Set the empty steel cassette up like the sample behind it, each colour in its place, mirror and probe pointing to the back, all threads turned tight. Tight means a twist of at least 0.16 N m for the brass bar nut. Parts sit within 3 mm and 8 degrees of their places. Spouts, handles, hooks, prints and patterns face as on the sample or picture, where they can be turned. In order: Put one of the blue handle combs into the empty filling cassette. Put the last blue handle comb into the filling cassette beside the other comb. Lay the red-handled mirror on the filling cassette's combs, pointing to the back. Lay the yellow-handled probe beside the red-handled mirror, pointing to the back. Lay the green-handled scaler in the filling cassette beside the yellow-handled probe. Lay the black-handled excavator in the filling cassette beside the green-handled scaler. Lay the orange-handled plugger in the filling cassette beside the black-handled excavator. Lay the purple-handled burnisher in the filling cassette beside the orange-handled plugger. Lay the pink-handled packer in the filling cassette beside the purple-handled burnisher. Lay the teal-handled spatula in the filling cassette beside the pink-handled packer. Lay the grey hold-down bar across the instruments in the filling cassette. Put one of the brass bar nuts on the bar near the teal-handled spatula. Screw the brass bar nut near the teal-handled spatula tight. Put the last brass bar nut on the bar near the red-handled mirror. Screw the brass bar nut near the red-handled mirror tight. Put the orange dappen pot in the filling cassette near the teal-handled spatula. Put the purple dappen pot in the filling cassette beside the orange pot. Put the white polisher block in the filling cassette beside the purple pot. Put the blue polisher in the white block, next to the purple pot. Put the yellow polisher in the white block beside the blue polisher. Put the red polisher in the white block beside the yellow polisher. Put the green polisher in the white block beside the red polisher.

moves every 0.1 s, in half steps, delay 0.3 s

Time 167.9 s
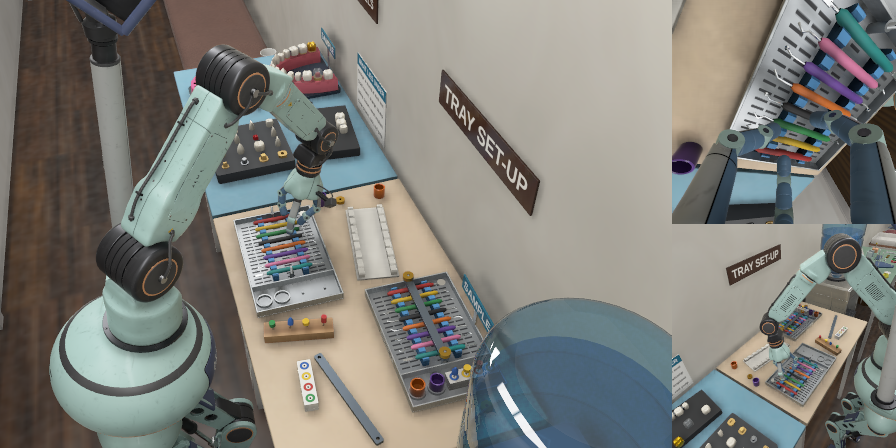C543 R467780560475597492407474475047t500487647i536520646m465520647e449655516

R502482501
R502474501
R500470500
R500478500
R498490499
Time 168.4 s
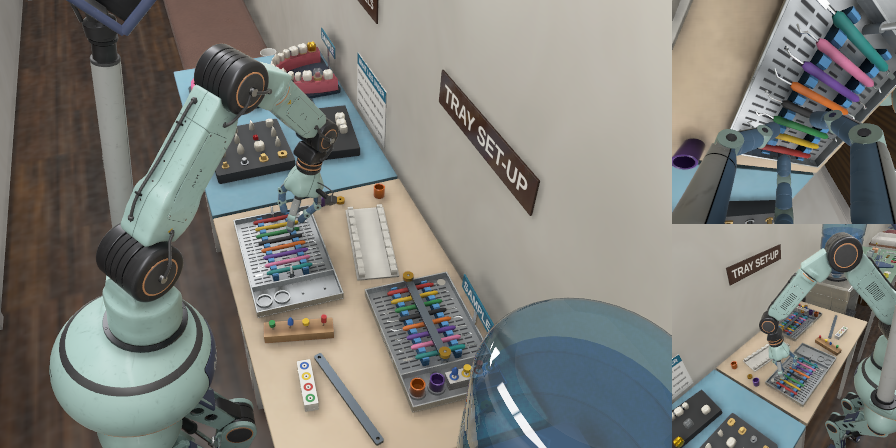C543 R468777561475597492407474475048t500486647i536520646m465520647e448654515

hold
hold
hold
Rt500497502i502501501m498501501
Rt500480506i510506503m490506503
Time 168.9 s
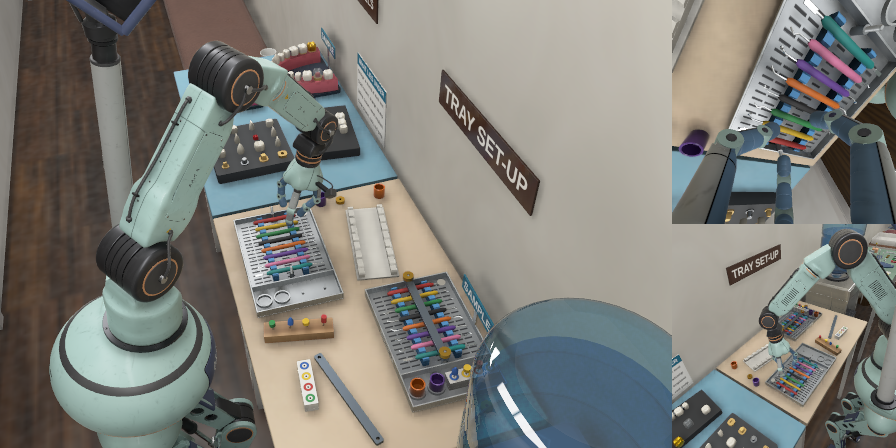C543 R467773561475597492407474475048t500486647i536520646m464520647e447652514

Rt500459506i523513503m477513503
Rt500445500i530517500m470517500
Rt500453494i525515497m475515497
Rt500471493
hold
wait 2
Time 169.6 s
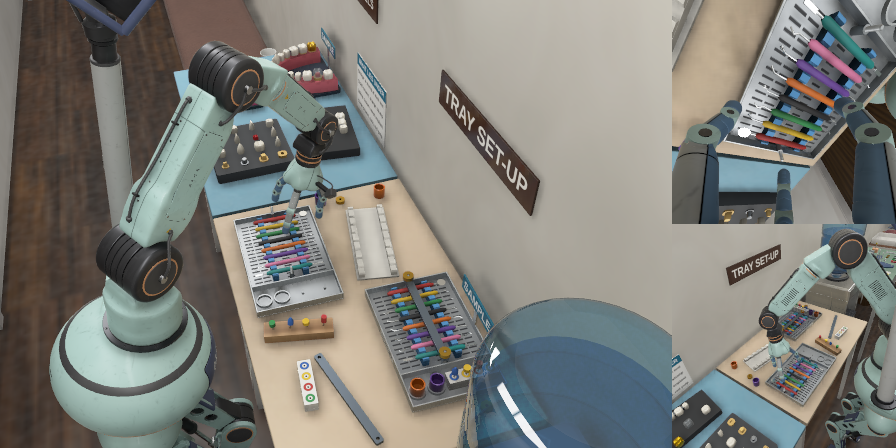C543 R467773561475597492407474475138t500425649i567539648m433539648e447652514

hold
R503498488500508500500t500513501i490494500m510494500
R505496474500518500500t500513500
R509496463501528498500t500511499i491494499m509495499
R511496453501534496500t500506499i491495499m508495499
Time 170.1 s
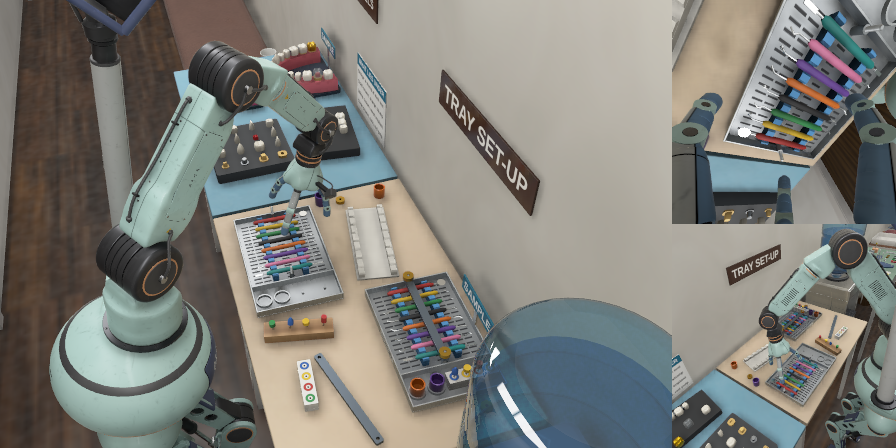C543 R467773560475597492407474475142t500418646i570541647m430541647e447652513

R512498451501536496500t500505500i490494500m509495500
R512498451499536496500t500505500i489494500m510494500
R512500451499536498500t500506500i489494500m510494500
R512500451499536498500t500507500i489494500m510494500
R510500451499536496500t500508500i489494499m510494500
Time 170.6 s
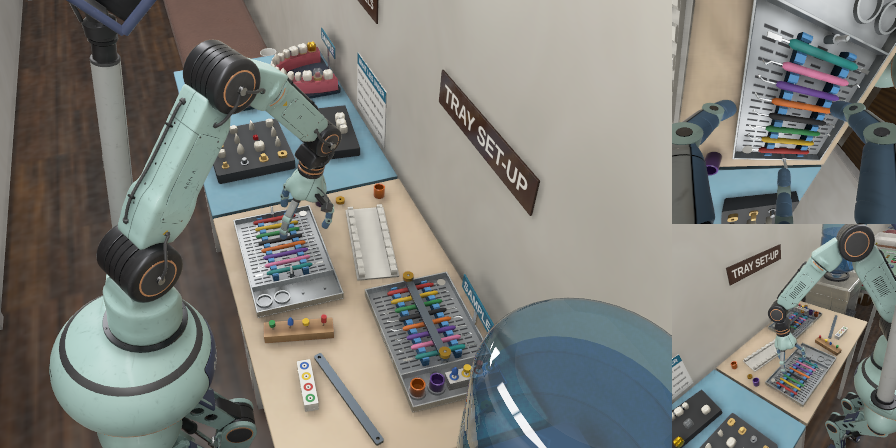C543 R470773549476597500403476503110t500435647i553531646m446531647e446647504

R510500451499536496500t500509500i490494495m510494497
R510500451499536498500t500509500i490494491m510494493
R512500451499536498500t500509500i488493488m510494489
R512500451497536497500t500511497i490494491m511494489
R510502451497536497500t500512493i495497495m510494493
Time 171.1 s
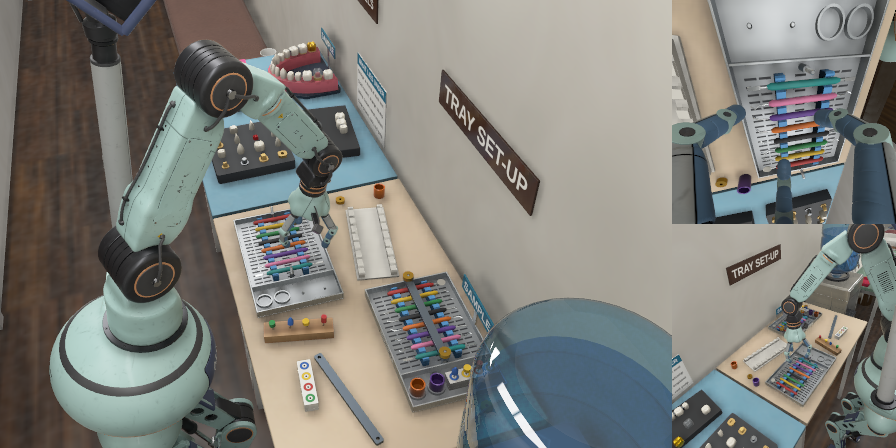C543 R473772536481598507409479536077t500447646i536521643m462522645e445642495

R510502451497536495500t500512489i498498498m503498496
R509502453497536497500t500512489i498498499m502499498
R511502453497536497500t500510493m502499499
R512502451497536497500t500505500i496498498m505497498
R510502451496536499500t500505502i487493493m514492493
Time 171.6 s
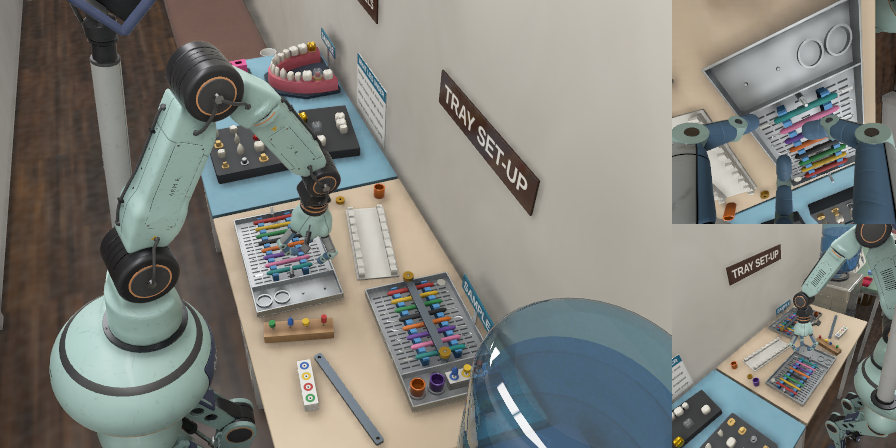C543 R477773523487599511426483565046t500465638i525514633m475514633e442640488

R512502451496536499500t500496502i500500501m500500501
R512502451497536497500t500499497
R509502453497536497500t500501497
R510504451496538499500m497502501
R512504451496536499500i501501500
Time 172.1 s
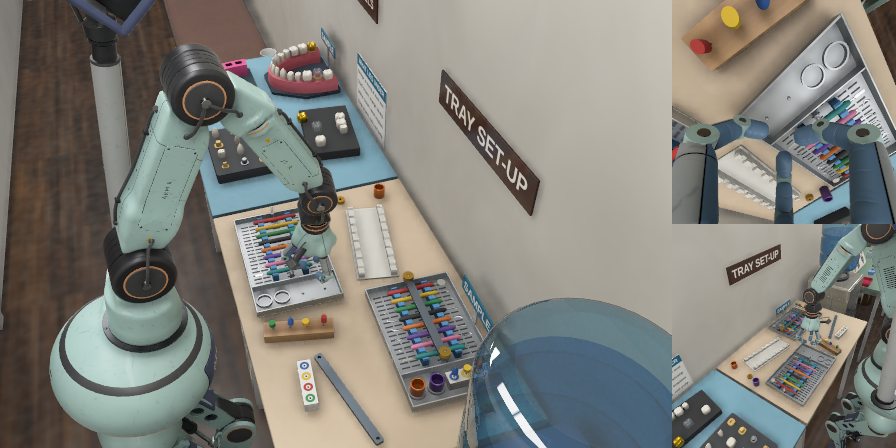C543 R480773510493599512452486587032t500471635i519511630m482510630e441638483

R512504451496536499500
R509504453496536499500
R510504451494538498500
R512504451494536500500
R512506451496536501500
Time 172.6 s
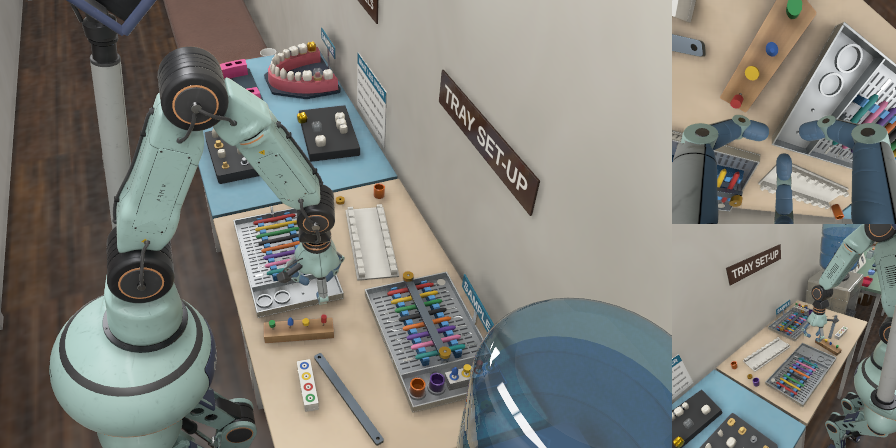C543 R483774497498599511485489598037t500473632i523513633m477513633e440637479

R510506451496538501500
R509506453496536501500
R511506453496536501500
R512508451496538501500
R512508451496536501500
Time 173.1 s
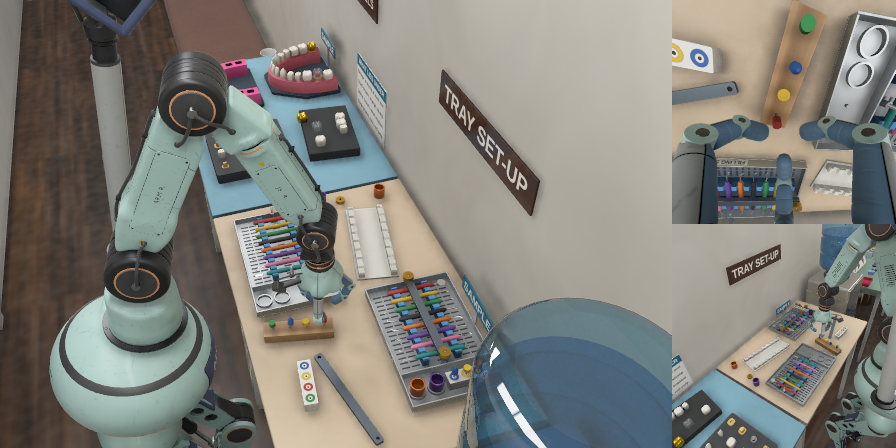C543 R486775484501600507520493598037t500473632i523513633m477513633e442638475

R512508451496536501500
R512508451496536501500
R510510451496536501500
R510512451495536503500
R512514451497538503500
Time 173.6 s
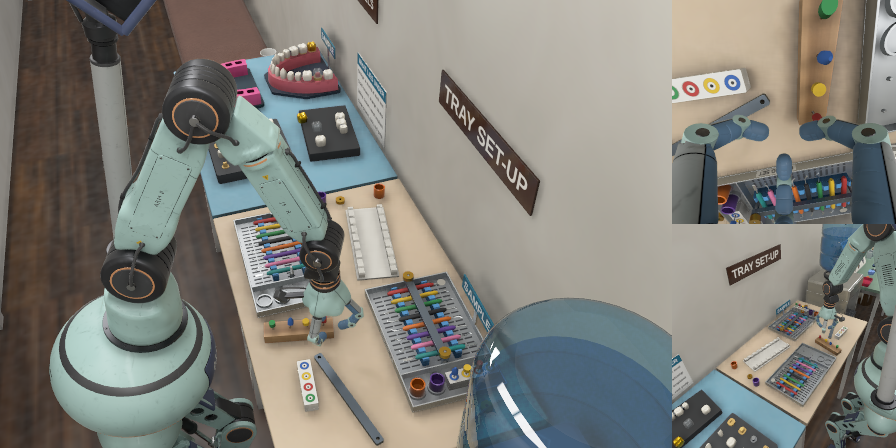C543 R489778470502600503552496585037t500473632i523513633m477513633e445639472

R512516451498538501500
R509524453498536501500
R510528457497532503500
R506528471498522501500
R504524485498510499500
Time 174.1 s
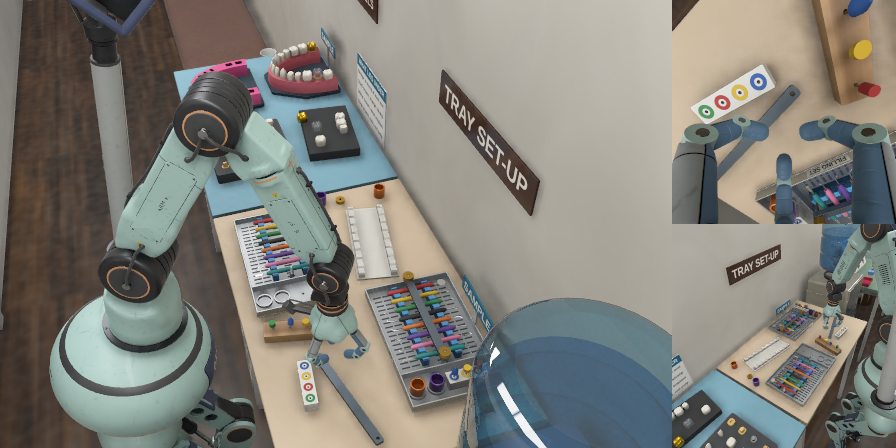C543 R492781457500600500578499562037t500473632i523513633m477513633e452643466

hold
R500504500
R498500499500500500500
hold
R500500500
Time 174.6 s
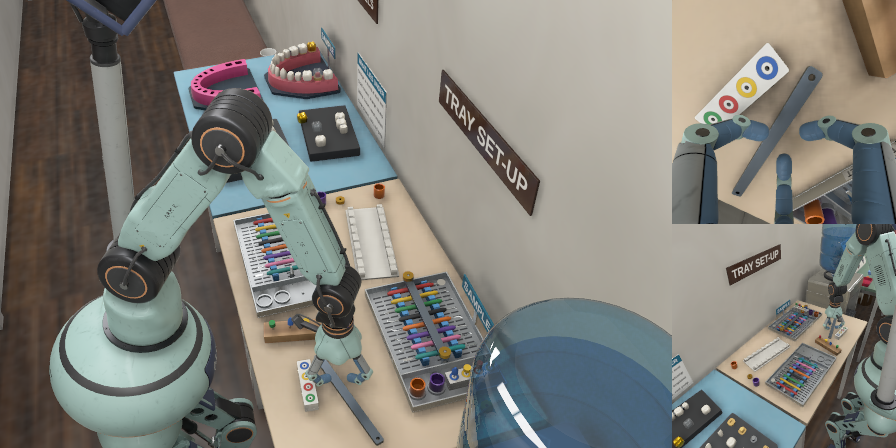C543 R494787452499600499586501551037t500473632i523513633m477513633e457646464

hold
hold
R505502491
R512504481
R520508466
R524514459500502500500
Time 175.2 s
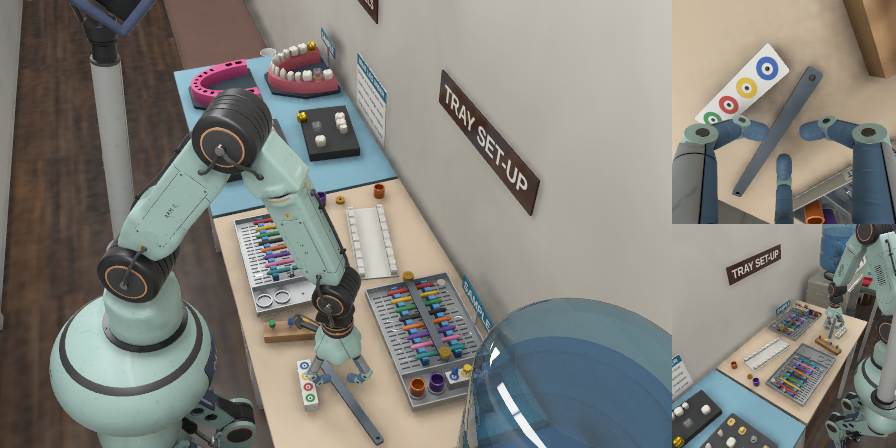C543 R494787451499600499586501551037t500473632i523513633m477513633e457647463

R520520466
R510524480
R504522493
R501516498
hold
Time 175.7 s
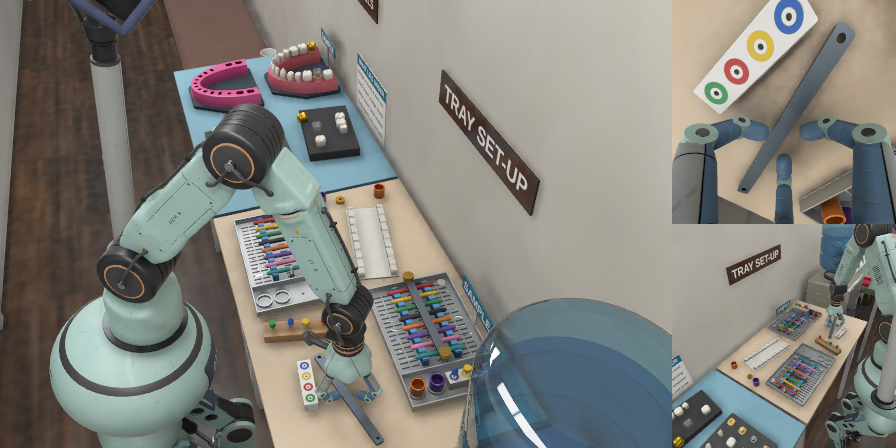C543 R499792443499600500587501550037t500473632i523513633m477513633e462651458

hold
Rt500506500i495497500m505497500
Rt500501500i499499500m501499500
Rt500503498i496497498m504497498
Rt500505497i493496496m507496496
Rt500506497i492496496m508495496
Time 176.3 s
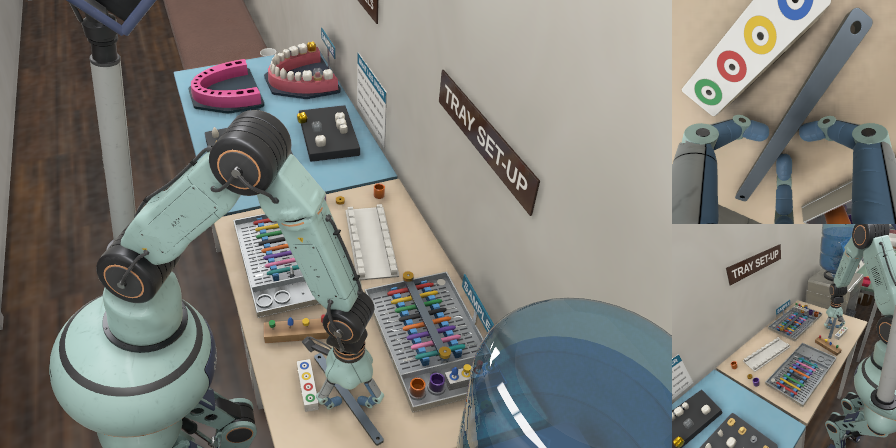C543 R499793443499600499586501550032t500476632i521512632m479512632e463653458

hold
Rt500505499i496497499m504496498
hold
Rt500506498i497496499m503496498
Rt500507497m504496498
